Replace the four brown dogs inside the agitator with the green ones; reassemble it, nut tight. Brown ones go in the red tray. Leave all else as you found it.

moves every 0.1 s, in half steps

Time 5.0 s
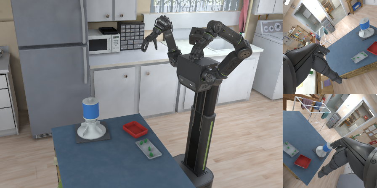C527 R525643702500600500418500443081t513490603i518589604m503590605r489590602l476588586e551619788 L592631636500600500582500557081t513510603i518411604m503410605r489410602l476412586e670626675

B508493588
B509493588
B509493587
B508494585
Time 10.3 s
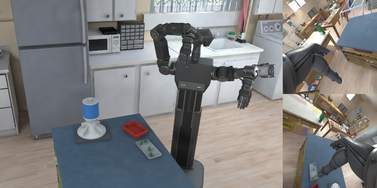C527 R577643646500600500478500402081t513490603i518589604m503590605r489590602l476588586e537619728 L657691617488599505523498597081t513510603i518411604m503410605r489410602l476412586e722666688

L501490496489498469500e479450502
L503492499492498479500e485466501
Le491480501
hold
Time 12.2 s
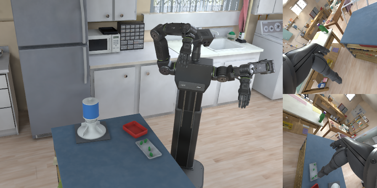C527 R577643646500600500478500402081t513490603i518589604m503590605r489590602l476588586e537619728 L657690616500600500522500598081t513510603i518411604m503410605r489410602l476412586e719659689

Rm501500500r500464495l502480506
Ri502500500m502500500r502446473l505455497
Rr502456456l506448473
Rl504467460
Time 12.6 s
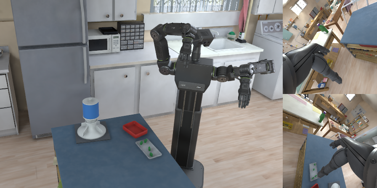C527 R577643646500600500478500402081t513490603i520589604m505590605r491534569l482535574e537619728 L657690616500600500522500598081t513510603i518411604m503410605r489410602l476412586e719659689

Rl502489468
Rl500500488
Ri500499500r500501495l500501496
R486504504t500506501i500491501m500494500r500501496
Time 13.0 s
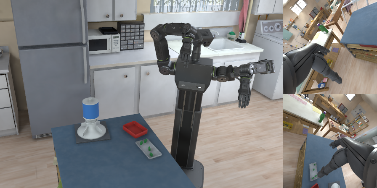C527 R577643646500600500478500402081t513490603i520588605m505589605r491533557l482533551e537619728 L657690616500600500522500598081t513510603i518411604m503410605r489410602l476412586e719659689

R467512504499502497500t500511501i500486501m500488500
R432528501496506494500t500512501i500486501m500488500
R392546501494510492500t500512500i500489500m500488500
R359560501492512491500t500506500i500496500m500495500e385544526
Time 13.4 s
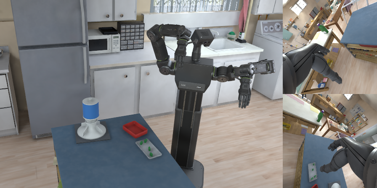C527 R567647646502600498475499403057t513504605i520571606m505575605r491534556l482533551e530621730 L658690616500600500522500598081t513510603i518411604m503410605r489410602l476412586e719659689

R337570503490514491500t500505500i500497500m500495500e364566524
R331576505490516491500t500503500i500499500m500499500e359582522
R327578508492518491500t500514499i500494499m500494499r500500499l500500498e364596526
R329580510492518493500t500502500i500499500m500497500r501500500l500500499e378598532
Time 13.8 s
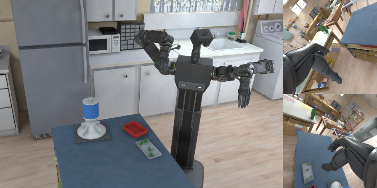C527 R541658646507599493467496406044t513512604i520567605m505570605r491534555l482533550e509631734 L657690616500600500522500598081t513510603i518411604m503410605r489410602l476412586e719659689

R329580515493518496500t500512499i500494500m500493499r500500499e386610535
R332582520495520496500t500495500i500503500m500500501r500500501
R333584524497520497500m500501500
R333584529496522499500e424618541
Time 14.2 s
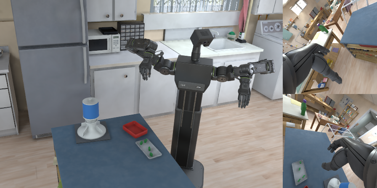C527 R516671648509599489458494410046t513510604i520569605m505569605r492534556l482533549e493648740 L657690616500600500522500598081t513510603i518411604m503410605r489410602l476412586e719659689

R334586533498522499500
R335586536499524502500
R336588540501524503500
R339588545503524503500
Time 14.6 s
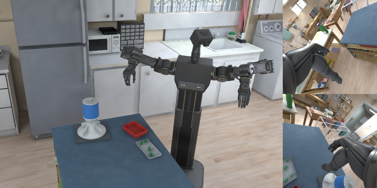C527 R491684653508599487448493415048t513509604i520570605m505570605r492534556l482533549e484665747 L657690616500600500522500598081t513510603i518411604m503410605r489410602l476412586e719659689

R340588547503526503500
R343590553505526504500
R343590557507526504500
R346590560509526505500
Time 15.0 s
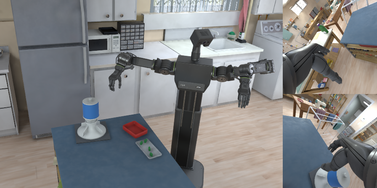C527 R467698660506599489437495423048t513509604i520570605m505570605r492534556l482533549e481679754 L657690616500600500522500598081t513510603i518411604m503410605r489410602l476412586e719659689

R348590563511528506500
R349590565511528506500
R348590567513528506500
R350588568513528506500
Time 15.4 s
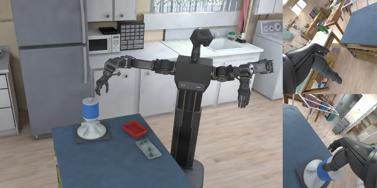C527 R444712670503600494427498432048t513509604i520570605m505570605r492534556l482533549e480687759 L657690616500600500522500598081t513510603i518411604m503410605r489410602l476412586e719659689

R355586565513528504500
R372574558511524504500
R399558546507520504500
R431536531
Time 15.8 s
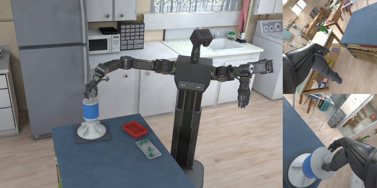C527 R425724678501600499419501441048t513509604i520570605m505570605r492534556l482533549e480688758 L657690616500600500522500598081t513510603i518411604m503410605r489410602l476412586e719659689

R463518518
R485504508501504503500
hold
hold
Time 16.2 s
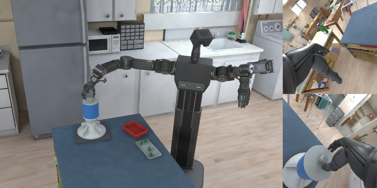C527 R421725679500600500418500443048t513509604i520570605m505570605r492534556l482533549e480688757 L657690616500600500522500598081t513510603i518411604m503410605r489410602l476412586e719659689

hold
R501498503
hold
R503498503
R505496504
hold
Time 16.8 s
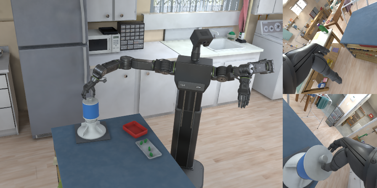C527 R421725680500600500417500444048t513509604i520570605m505570605r492534556l482533549e480688757 L657690616500600500522500598081t513510603i518411604m503410605r489410602l476412586e719659689

R503496503
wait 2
R507510504t500504500i500496500m500497500
R513522506t500510500i500491500m500491500
R513528506t500513500i500488500m500488500
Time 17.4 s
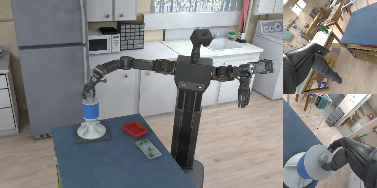C527 R422726680500600500417500444042t513512604i520566605m505566605r492534556l482533549e480688758 L657690616500600500522500598081t513510603i518411604m503410605r489410602l476412586e719659689

R511524506t500511500i500488500m500488500
R507516504t500510500i500490500
Rt500507499i500497500m500497499r500500499
Rt502518494i499492497m500492496r500500497l501500498
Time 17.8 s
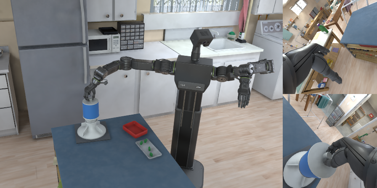C527 R423729680500600500417500444020t513523605i520555606m505555605r492534556l482533549e480690759 L657690616500600500522500598081t513510603i518411604m503410605r489410602l476412586e719659689

Rt504529487i498485494m499486494
Rt504527488m499487495
Rt503519493i498489497m500491497r500500498l500500498
Rt503520492i498488496r500500498
Rt502519493i498489497r500500498l500500498
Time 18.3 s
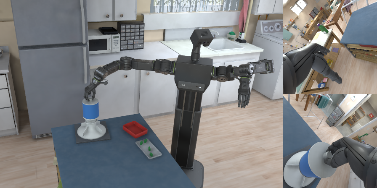C527 R423730680500600500417500443016t513525604i520555605m505554604r492534552l482533546e480690759 L657690616500600500522500598081t513510603i518411604m503410605r489410602l476412586e718659689

Ri498489496r500500498l501501498
R501498503t503521491i498488496m500491496r500500498
R501490503t503519492i498489496m500492496r500500498l500501498
R501478503r500500498
R502454501r500501498
R507430498t503523491i498488496m499491496l500501499
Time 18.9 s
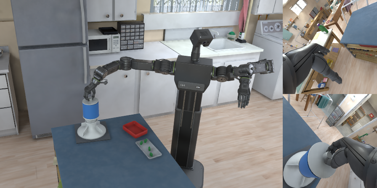C527 R423728680500600500418500443016t513525603i520555605m505554604r492534549l482534544e480690759 L657690616500600500522500598081t513510603i518411604m503410605r489410602l476412586e719659689

R536418478t503525489i498486495m499489495
R571426455504500501500t503528487i498484494m500487494r500501499
R603464428
R623504411506500502500t503530486i497481493m500485494
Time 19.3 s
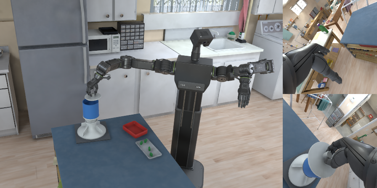C527 R430717675500600501418500443016t513526603i521555605m506553604r492535547l482535543e480686756 L657690617500600500522500598081t513510603i518411604m503410605r489410602l476412586e719659689

R632542404r499501499
R631568405503500503500
R627588412
R621604417t504528488i496483494m499486494
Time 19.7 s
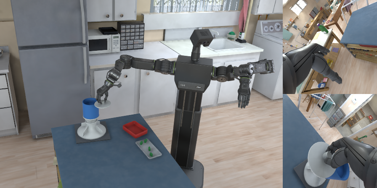C527 R447724662498600503417500444015t513526603i521554605m506553605r491536547l482535543e480682748 L657690616500600500522500598081t513510603i518411604m503410605r489410602l476412586e719659689

R613618423t504527489i496484494m499487494
R605628429499498497500t504526489
R599636433t503524490i497485494m499488494e514528404
R592642437t503523491i498485495m500489495e519540401
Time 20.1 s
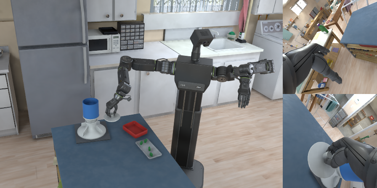C527 R464741650497600503417500444016t513525604i520555605m505553605r491536547l482535543e481682735 L657690616500600500522500598081t513510603i518411604m503410605r489410602l476412586e719659689

R588648440497500497500i498486495e525544401
R585650443m500490496e534548395
R583650445495500496500e542556394 Le497502497
R580650446t502523491e551568394
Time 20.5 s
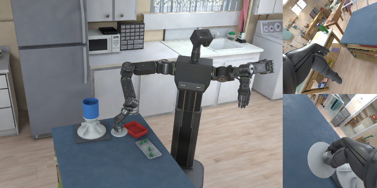C527 R478766639499600502417500444016t513525604i521554605m504553605r491536547l482535543e486689720 L657690616500600500522500598081t513510603i518411604m503410605r489410602l476412586e719659689

R575644448e556576403
R570634453496500499500e563574409
R551610466
R534580479
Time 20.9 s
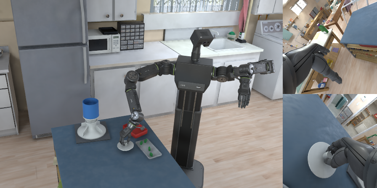C527 R489787631500600501417501444016t513525604i521554605m504553605r491536547l482535543e494700706 L657690616500600500522500598081t513510603i518411604m503410605r489410602l476412586e719659689

R515548492
hold
hold
Rt502516495i497489496m501494497
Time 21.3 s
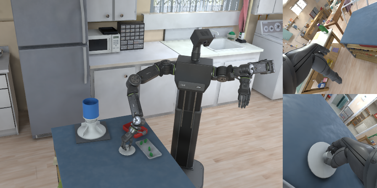C527 R491793630500600501417500444016t513525604i521554605m504552605r491536547l482535543e497704703 L657690616500600500522500598081t513510603i518411604m503410605r489410602l476412586e719659689

hold
hold
Rt501509498i499495499m500497499
R499498502t500501500i501500500m499500500
Rt500500499i501501500m499501500
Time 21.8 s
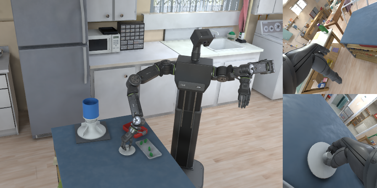C527 R491793630500600500417500444019t513523604i520555605m504554604r491536547l482535543e497704703 L657690616500600500522500598081t513510603i518411604m503410605r489410602l476412586e719659689

Rt500499500i501502500m500502500
Rt500499500i500502500m500502500
R501494503t500498500i500503500m500503500
R501480503t500494500i500506500m500507500r500500502l500498502
R499462504r500499503l500499502
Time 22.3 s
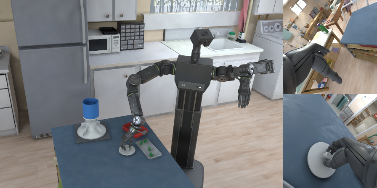C527 R491792630500600500417500444028t512519604i521560605m504559604r491536548l482534544e497703703 L657690616500600500522500598081t513510603i518411604m503410605r489410602l476412586e719659689

R487436515497500501500i499503500m501505501r500498506l501498505
R474412529495500503500i499501500r500499503l500499503
R456388547494500506500r500500502e448436571
R442374563491500508500r500500502l500500501
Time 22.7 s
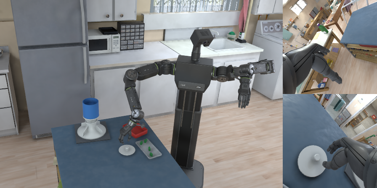C527 R487779634498600498417497444034t512516604i520562605m505562605r491534552l481533547e491697709 L657690616500600500522500598081t513510603i518411604m503410605r489410602l476412586e719659689

R430366574491500510500l501500501
R425364583491500510500l501500501
R422364586490500512500r500500502l500500501
R419368590490500512500l500500501
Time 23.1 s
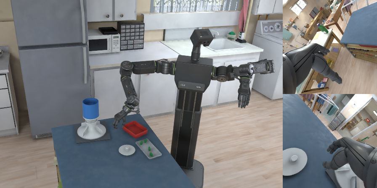C527 R475759645492599493418490444034t512516604i520562605m505563605r491534554l482533549e483689728 L657690616500600500522500598081t513510603i518411604m503410605r489410602l476412586e719659689

R416372593489500513500l500500501
R410380597491500514500l501500501
R406388604491500514500
R400400611491500516500
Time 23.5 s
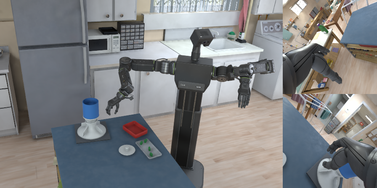C527 R462740659486598487419481444034t512516604i520562605m505563605r491534555l482533550e480689751 L657690616500600500522500598081t513510603i518411604m503410605r489410602l476412586e719659689

R393416617491500516500e519544636
R390432622490500518500e527550626
R389450624492500518500e534558616
R395466618493502517500
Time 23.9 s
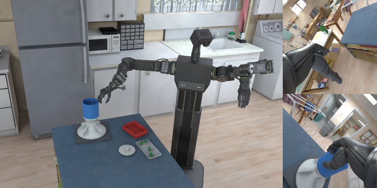C527 R445730677477596483421471445034t512516604i520562605m505563605r491534555l482533550e483696771 L657690616500600500522500598081t513510603i518411604m503410605r489410602l476412586e719659689

R416486597494502513500
R440502571497502510500
R465506543
R483504522499500504500
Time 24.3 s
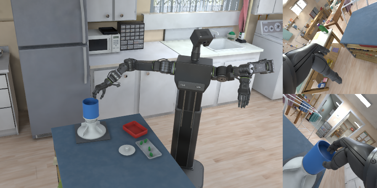C527 R435730688473594481422467446034t512516604i520562605m505563605r491534555l482533550e487701781 L657690616500600500522500598081t513510603i518411604m503410605r489410602l476412586e718659688

hold
R499500504499500502500
hold
hold
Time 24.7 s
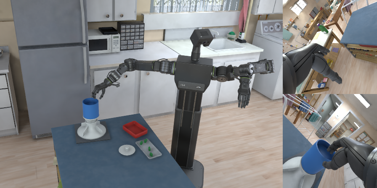C527 R434730688472594481423466446034t512516604i520562605m505563605r491534555l482533550e488701782 L657690616500600500522500598081t513510603i518411604m503410605r489410602l476412586e718659688

hold
R504512501t500502500i500498500m500497500
R504528501t500504500i500495500m500495500
R504540501t500504500m500495500
R501544503t500504500i500495500m500494500
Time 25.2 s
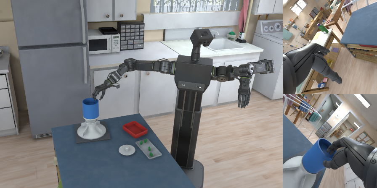C527 R435733688472594481423466446027t513519604i520558605m505558605r491534555l482533550e488701782 L657690616500600500522500598081t513510603i518411604m503410605r489410602l476412586e719659688

R501536503t500503500i500495500m500495500
R501526503t500503500i500495500m500494500
Rt500503500i500495500m500494500
Rt500504500i500495500m500494500
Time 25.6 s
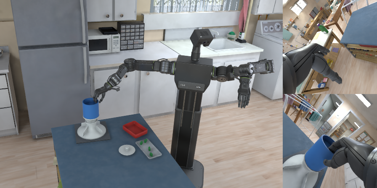C527 R434738688472594481423466446017t513522604i520553605m505552606r491534555l482533550e488701782 L657690616500600500522500598081t513510603i518411604m503410605r489410602l476412586e718659688

Rt500504500i500495500m500494500
Rt500504500i500495500m500494500
Rt500504500i500495500m500499499
Rt500504500i500495500
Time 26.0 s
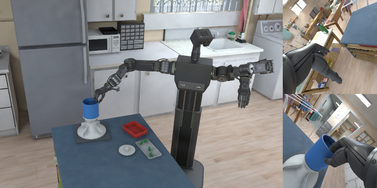C527 R434738688472594481423466446008t513527604i520548606m505547606r491534555l482533550e488701782 L657690616500600500522500598081t513510603i518411604m503410605r489410602l476412586e718659688

Rt500504500i500500499m500500499
Rt500504500i500500499
Rt500504500
Rt500504500
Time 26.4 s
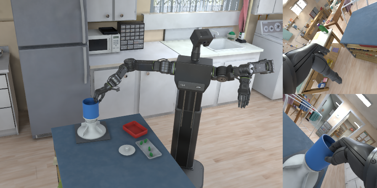C527 R434739688472594481423466446004t513532604i520548605m506548606r491534555l482533550e488701782 L657690616500600500522500598081t513510603i518411604m503410605r489410602l476412586e719659688

R503490503t500504500
R504478501t500508497i499495498m499495497
R504460501t503525487i497486494m499486492r500500498l500500499
R502440501t506538474i495479489m498479487l500500498
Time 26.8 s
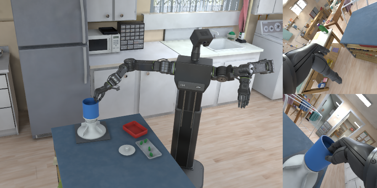C527 R434736688472594481423466447000t514536603i521548605m508547605r491534554l482533549e488701782 L657690616500600500522500598081t513510603i518411604m503410605r489410602l476412586e719659688

R501418503t507539470i494477487m497477485r500500497e499500497
R507402504t506537472i494475486m495476484l501500498
R510402507t506536473r500500498l501501498
R507416504i494475486r500500498
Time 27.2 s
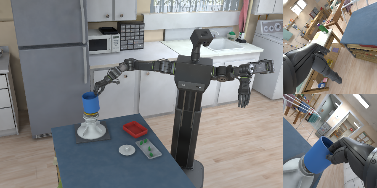C527 R435724688472594481423466447000t513537603i520548605m506547605r492534552l483533547e487701782 L657690616500600500522500598081t513510603i518411604m503410605r489410602l476412586e719659689

R502444501r500500498l500500498
hold
Rr500500498l500500498
hold
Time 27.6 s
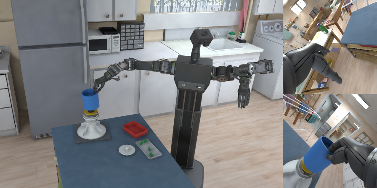C527 R434718688472594481423466446000t513537603i520547605m506547605r492534550l482533545e487700781 L657690616500600501522499598081t513510603i518411604m503410605r489410602l476412586e718659688

R503494503
Rr500501498l500501499
R502494501
R502484501
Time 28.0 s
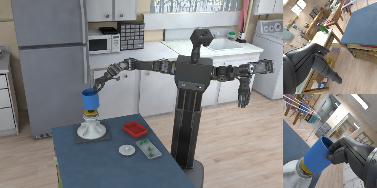C527 R434718688472594481423466446000t513537603i520547605m506547605r492535548l482535543e487700781 L657690616500600500522500598081t513510603i518411604m503410605r489410602l476412586e719659688

R503470497
R514464471497500503500
R526468439494502504500
R539486405492502504500
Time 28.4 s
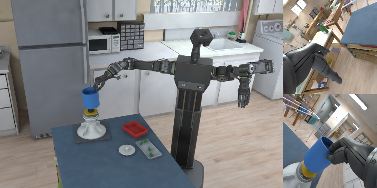C527 R436713683471594480423465447000t513537603i520547605m506547605r492535548l482535543e485698778 L657690616500600500522500598081t513510603i518411604m503410605r489410602l476412586e718659688

R546508382492502504500
R547538379492502506500
R545564384
R544588396494500504500t506535474m497476483r500501499
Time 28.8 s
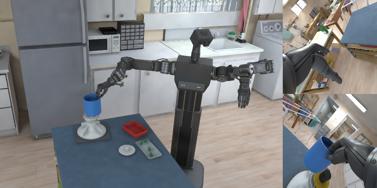C527 R442719665469592477423462449000t513537603i520547605m506547605r492535547l482535543e481692765 L657690616500600500522500598081t513510603i518411604m503410605r489410602l476412586e718659688

R539606410494498504500
R534620421
R531628430e499494405
R526632437497498503500e500500401
